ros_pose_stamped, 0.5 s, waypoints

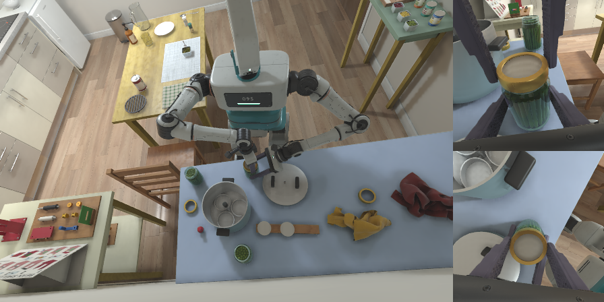R 332 0 129, 0 1 -100, -88 -47 -1, 72. L 333 -2 53, 27 -83 -49, -95 -31 0, 77. Base. Camera 784 147 1161, -44 -23 -87, -15 97 -19
right_pose: {position: {x: 0.3323, y: 0.0000, z: 0.1286}, orientation: {x: -0.856, y: 0.517, z: -0.001, w: 0.003}}
right_gripper: {position: 0.0718}
left_pose: {position: {x: 0.3330, y: -0.0022, z: 0.0529}, orientation: {x: 0.697, y: -0.506, z: 0.411, w: 0.297}}
left_gripper: {position: 0.0773}
base: {forward: 0.0000, left: 0.0000, turn_left: 0.000}

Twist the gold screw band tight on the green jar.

right_pose: {position: {x: 0.3309, y: 0.0000, z: 0.1289}, orientation: {x: -0.860, y: 0.511, z: 0.000, w: 0.001}}
right_gripper: {position: 0.0818}
left_pose: {position: {x: 0.3336, y: -0.0020, z: 0.0538}, orientation: {x: 0.698, y: -0.504, z: 0.410, w: 0.301}}
left_gripper: {position: 0.0673}
